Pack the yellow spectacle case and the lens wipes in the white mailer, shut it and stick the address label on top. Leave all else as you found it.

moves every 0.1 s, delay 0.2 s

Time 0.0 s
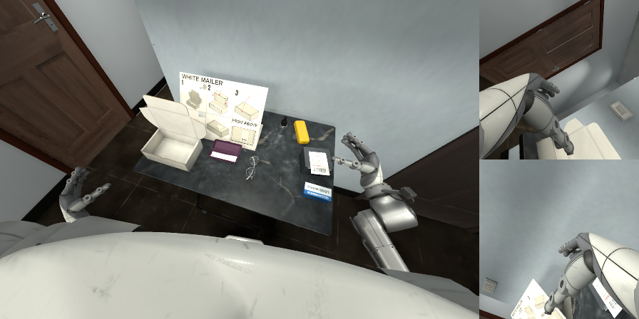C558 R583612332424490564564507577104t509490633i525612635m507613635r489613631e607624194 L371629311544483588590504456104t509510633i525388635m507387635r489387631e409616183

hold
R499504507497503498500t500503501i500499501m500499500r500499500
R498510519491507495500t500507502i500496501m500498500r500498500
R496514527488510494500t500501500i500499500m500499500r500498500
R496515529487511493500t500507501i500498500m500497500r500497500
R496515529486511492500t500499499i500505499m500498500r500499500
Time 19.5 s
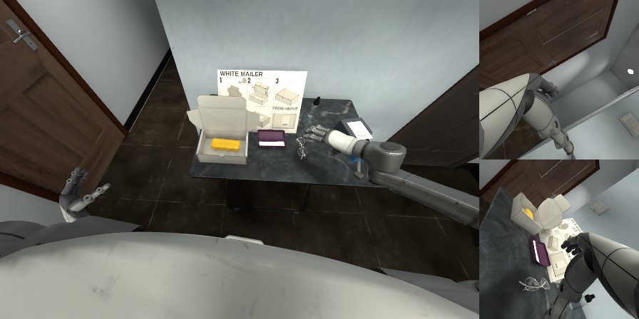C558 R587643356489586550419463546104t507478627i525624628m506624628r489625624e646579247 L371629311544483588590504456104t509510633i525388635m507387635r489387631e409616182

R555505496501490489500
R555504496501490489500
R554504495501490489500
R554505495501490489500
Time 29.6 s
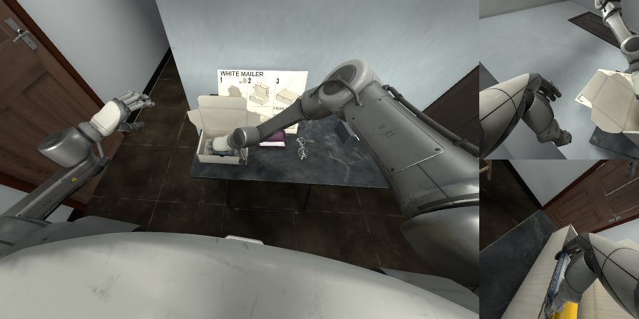C558 R478667364504593536400501509104t508486631i525616633m507610636r489610632e558558328 L415603360535559573445576465078t511496634i525402636m506402635r489401631e356597235

Rt500502501i500501499m500501500r500500499
Ri500501499m500501500r500501500
Rt500498498i500505496m500505498r500506499
Rt500496497i500507496m500509496r500511495
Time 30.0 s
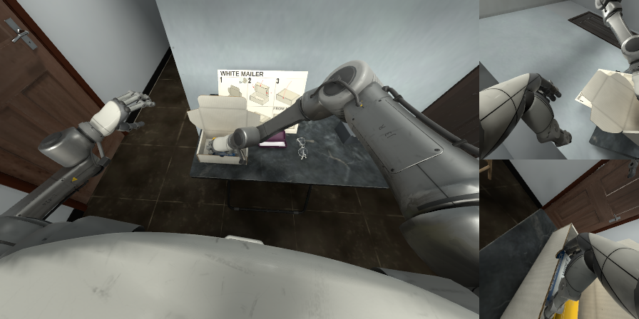C558 R478668364503593536400500509104t508483631i525616633m507611636r489611631e559558328 L415603360535559573445576465078t511496634i525402636m506402635r489401631e356596235

R500499499t500497497i500504497r500508496
Rt500500499i499500500
R500490498
R500472496t500502501i500498502
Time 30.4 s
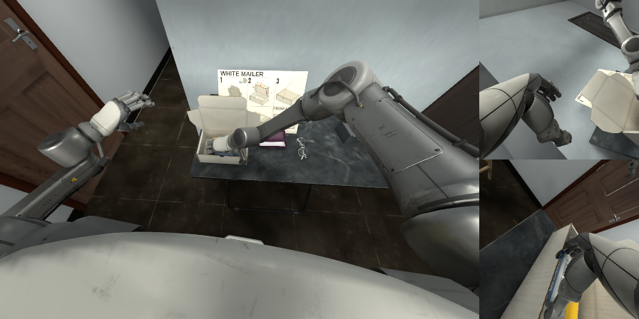C558 R478668364503593536400500509104t508481628i525622629m507620632r489620628e559559328 L415603360535559573445576465078t511496634i525402636m506402635r489401631e356596235

R501459495
R501455494
R503455496501502502500t500502501i500497501m500498501r500498501e501456499
R506456499503505506500t500504501i500495501e507463498
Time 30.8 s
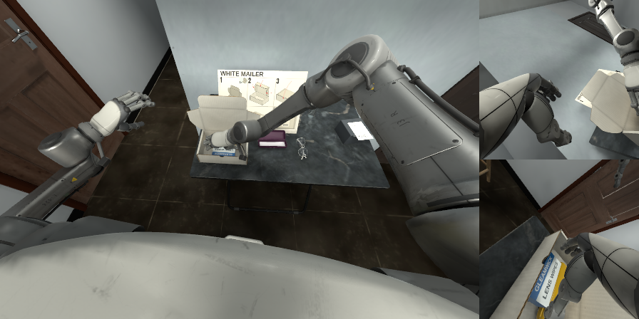C558 R478654363503593536400500509104t508483629i525620631m507620632r489620628e558543329 L415603360535559573445576465078t511496634i525402636m506402635r489401631e356597235

R510461502505507509500t500501501i500497502e518475497
R513468505506508512500t500503502i500498502m500497502r500497502e525487497
R514475506507509513500t500503502i500496502m500495502r500495503e528499497 L509500502
R514476508507510514500t500504502i500495502m500495502r500495502e528503497 L523500508
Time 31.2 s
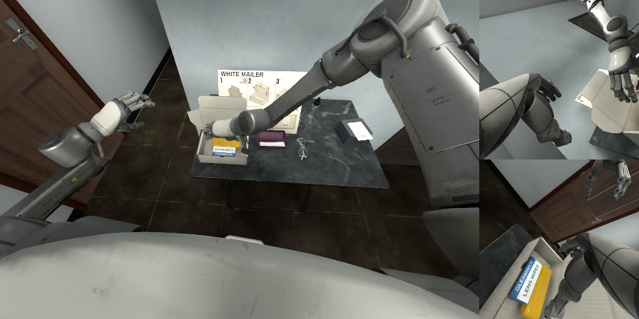C558 R481637364496591542402487518104t508485630i525617633m507617633r489618629e565530328 L415603360535559573445576465078t511496634i525402636m506402635r489401631e356597235

R515479508507510514500t500504502i500495502m500495501r500494501 L533501512501501501500
R515479507508510514500m500496501 L536501513
R514479507508510514500t501504501i500496500m500496500r500495500 L536502512
R513479507508510514500t501505501i500497500m500496500e522512496 L536501512
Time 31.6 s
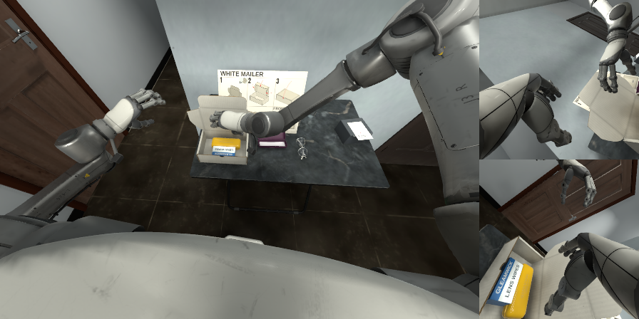C558 R486627368485584553411466529104t509489633i525610636m507611635r489611631e577531326 L426603365535558573444576466078t511496634i525402636m506402635r489401631e358600244

R514479507508510514500t500503500i500497499m500495500r500495500e519512496 L537501512501501500500
R513479506508510514500t501504500i500496500m500496500 L537501512
R513478507508510514500t501505500i500495500m500495500r500495500 L536501512501501501500
R514479507508510514500t501505500i500496500m500496500 L536501513
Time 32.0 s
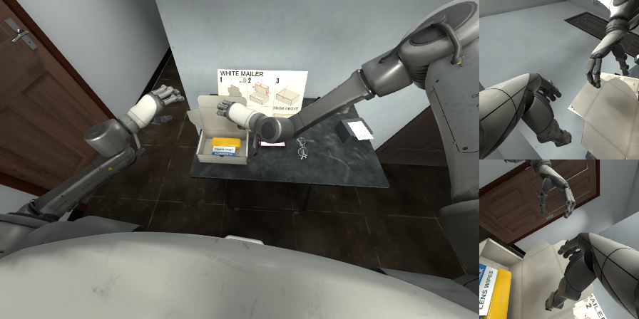C558 R491617371478573564425445536094t510495634i525605635m507605635r489605631e586535324 L442604371536558573444576467078t511496634i525402636m506402635r489401631e361605256

R514479508508510514500t501505500i500495500m500495500r500495500e513517496 L536502513
R513480507508511514500i500499500m500499500e509515498 L537502513
R510484505507508510500t500512501i500494501m500496500e507514498 L528501509501501500500
R506492502504504505500t500502500i500498500m500498500e505509499 L514499503
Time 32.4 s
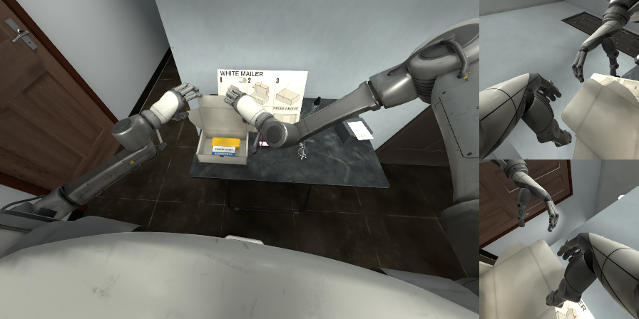C558 R496608375474561575443428539082t511502634i525600635m507600635r489599631e592541322 L457606377536558574443576468078t511496634i525402636m506402635r489401631e367608269

Rt500505500i500497500m500498500 L504499499
Rt499497499i500502499
hold
R502501505500501501500t499496500m500501500r500501500 L501501506t500501500i500499500m500499500r500499500
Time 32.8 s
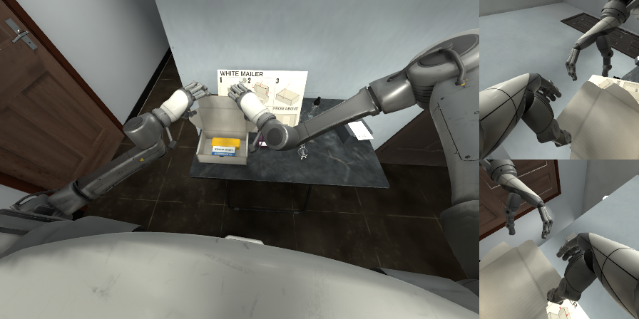C558 R497606376474558578448424539074t511507634i525597635m506598635r489599631e593543321 L460606378536557574443576469078t511496634i525402636m506402635r489401631e369610272

R503505517500501503500i500501500 L502504517499499498500
R504508526500500504500t500498500i500502500m500502500r500502500e496511502 L502507525499499496500t500502500i500498500m500498500r500498500
R505509529500500504500e495510502 L502508529499500496500e511510510
R503507521501497502500t500499500e496506501 L501508521501503498500
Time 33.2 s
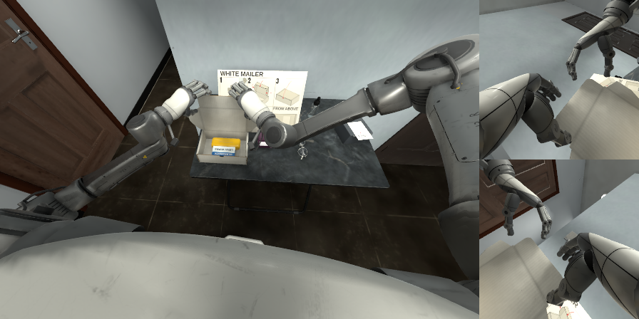C558 R498608383473557578450423539080t511503634i525599635m506599635r489600631e592546322 L461607385537557573446577468080t511497634i525401636m506401635r489400631e372612276

R500506507503492498500 L502507507504508502500
R499507496504488494500 L502508496505511505500
R499508494505487493500 L502507494505512507500
R499508496505488493500e502502499 L502507496506512507500
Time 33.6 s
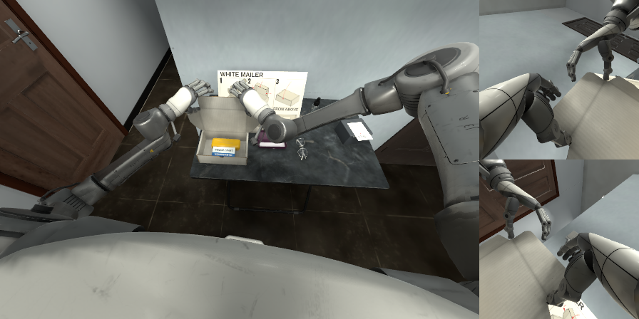C558 R497612387466555577445423531082t511502634i525600635m506600635r489601631e591548322 L461612389544555572442578476082t511498634i525400636m506400635r489399631e376614278

R499507499505489493500e502504499 L503507499506511507500
R499507498506490492500 L503507498507510507500
R499508495508489491500i501496501 L503508494509511508500
R499510491510487490500i501495501 L501509491511513508500i501504500
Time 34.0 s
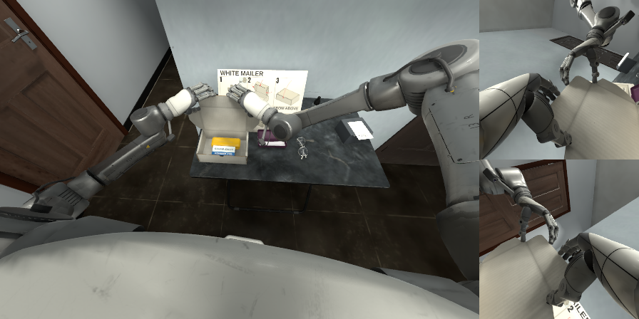C558 R496614387460552575433427515084t511502634i524604634m506600635r489601631e592547322 L462614389550552569432573494083t511498634i524397635m506400635r489399631e374611282

R499511489510486490500i500499500 L500510490512514508500i500501500
R501513489510487490500m502494501 L499513489511512508500m503505501e504502502
R505516488510490490500m503492501e500503500 L496516488511510509500m503507501e503502501
R504518490509492491500m503489502e502509499 L498518490510508508500m504509501e501501500
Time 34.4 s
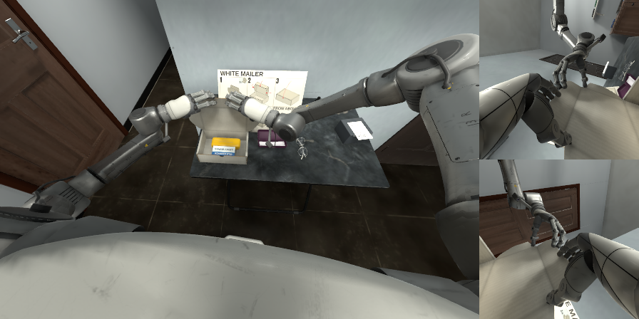C558 R496617383452545575424435491086t511502634i525600635m503608634r489601631e590545323 L462617385557545569426564519085t511498634i525400635m503394634r489399631e375612282

R500516495507493494500m503489501 L503516495508508505500m504509501e504502505
R503509496503497499500m502489501 L498509496503503500500m503508500e505505499
R515501494498506506500m502491500 L485501495497494495500m503505500
R528496493495512511500 L474496496493488491500
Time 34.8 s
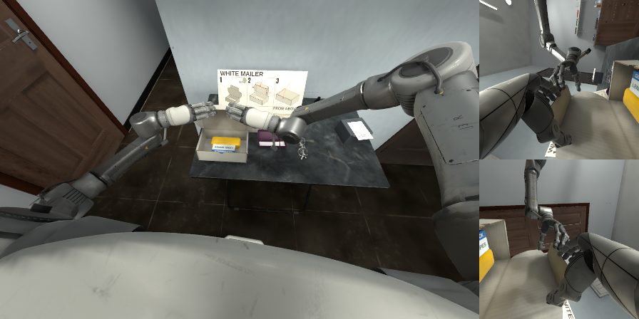C558 R497623380449541575421443478082t511502634i525600635m507600636r489601631e590549322 L461623382561541568425557533081t511498634i525400635m507401636r489399631e377614280

R534494496495515513500m501495500 L470494500493486489500m501503500
R536495503495515513500m501496499 L468495508494485488500
R536497511495515514500i498500501m500496499 L467497516494485487500
R529498523496514514500e509519492 L475499526494486487500m500504500
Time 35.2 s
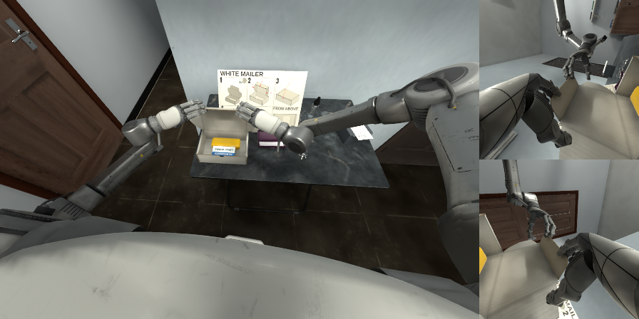C558 R509622379457539581429429497081t511502634i526600635m507598636r489601631e602556316 L449621383554539575430571513082t511498634i526400635m508400636r489399631e377619270

R516500536496513514500m499500500e493521500 L490501538493487487500i498499500m500503500
R500501534496509511500m499504500 L504501534495490490500
R491501516m499505500 L512500515497494495500
R489498495i501500499 L512498494500497500500m499498500
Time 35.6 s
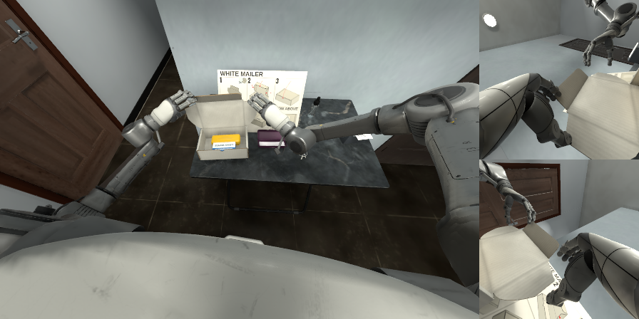C558 R516622392464538585444418513080t511502634i524600636m507597635r489601631e602564315 L443622396548537580443582495081t511498634i524400635m507403636r489399631e385624273

R492497481502501499500 L508497481i501500500m499497500
R493498477502499498500 L506498476502501502500
R491500478502497497500 L508500476502504503500
R487502480501496495500e497495503 L512502478502505505500t500498501
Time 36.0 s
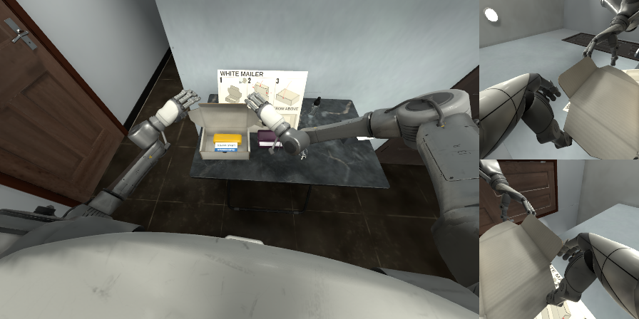C558 R512622387465537586444418512082t511502634i525600635m506600635r489601631e603566314 L446622391546537581443582495083t510500633i525399635m507401636r489399631e386626269

R481504481501494491500e492489507 L518503479502506509500
R477504482501492488500 L522503480502508512500t500497501
R476503485501491486500i500500501 L523503482503509514500
R478505488502490485500 L522505484504510514500t501496500
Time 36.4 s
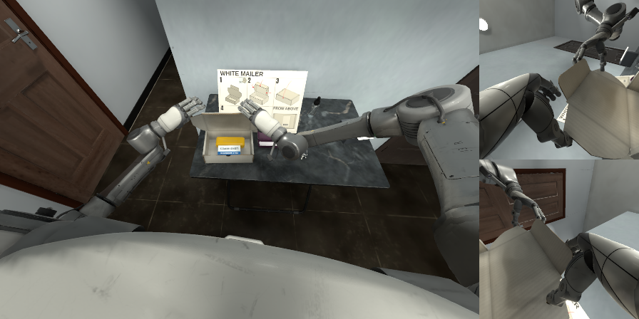C558 R505623379462540583434425506082t511502634i525600635m506600635r489601631e600562316 L453623382548541578433574502084t510500634i525399635m507400636r489399631e381623266

R482506490503489485500 L519506487505512514500
R489507487504487489500i500499500 L512507486504514509500
R498509481502485497500e489490506 L502509480502516502500t501495501
R503512476502484500500i501498500 L497512476502516499500i500501500
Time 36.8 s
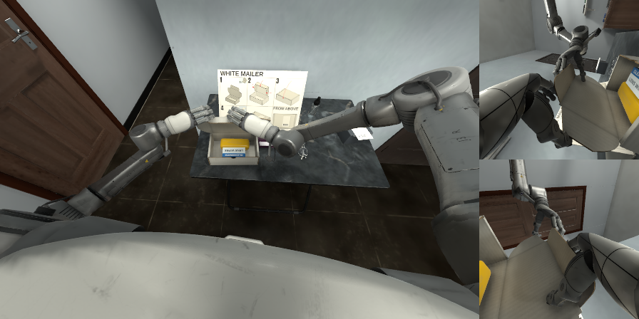C558 R497626374458545579421440492084t510500634i524601636m506600635r489601631e595556320 L460626377552545573422559519083t510499634i525399635m507400636r489399631e375616271

R502515476505484497500t500502500i502498500 L496516476504515502500
R501519477507486494500 L497519477508514505500t500498500
R501521478509487492500 L497520478510513506500
R501523479511488491500e497508500 L497523480511511507500t500500499
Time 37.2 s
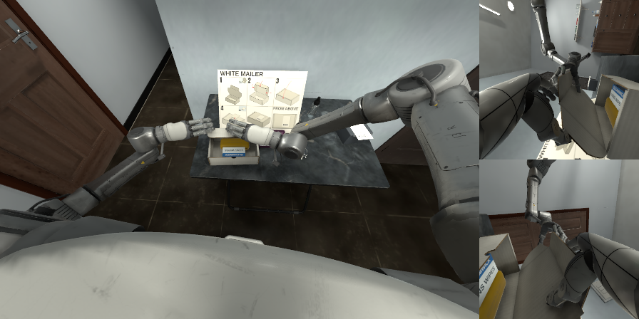C558 R496633364443542571422444471082t511502634i524601635m506600635r489601631e592555321 L459633366565542563427555540079t511495634i524399635m507400636r489399631e373615270

R501524481513489490500i502498500e498513499 L498524483514510508500t500503499i501502500
R505519486513493492500t500498500i504499500m500502500r500502500 L496519487514507506500t499505500i501499501m500497500r500498500
R511508492512497495500i504498501 L491508494512503501500t499505500i501499500
R512499497511497496500t500498500i505498501 L490498499511502500500i500499500
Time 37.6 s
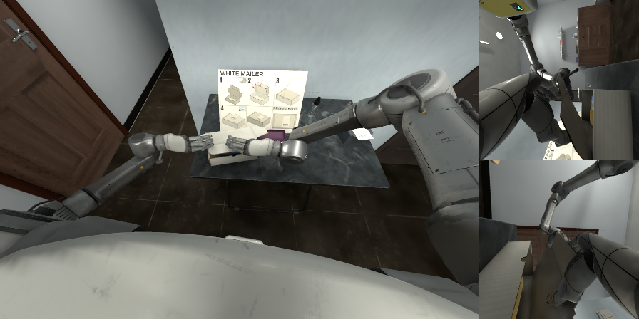C558 R497642357438535570422460451084t511502634i523603635m506600635r489601631e592561320 L458642359570537561429538559082t511498634i525399636m507399636r489399631e373615269

R509496500512494493500t500498500i505497501 L493495502513505503500
R505495502511494492500i505496501 L497495503511506504500
R502497502
Ri505495501 L501498500501501501500
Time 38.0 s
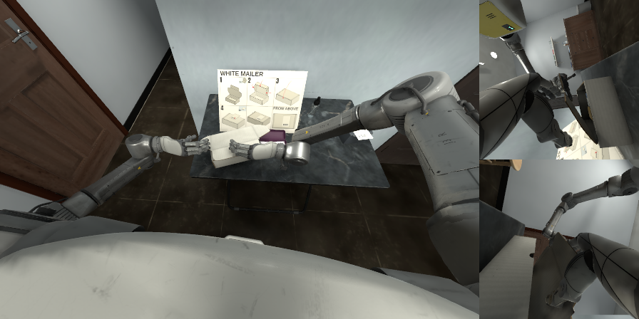C558 R500640357435527572424473441087t510500634i524605635m506602635r489603631e593559320 L455641360573527562432526569086t510500634i525398636m507397636r489398631e373615270

Ri505494501
Ri505493501
hold
Ri504493501
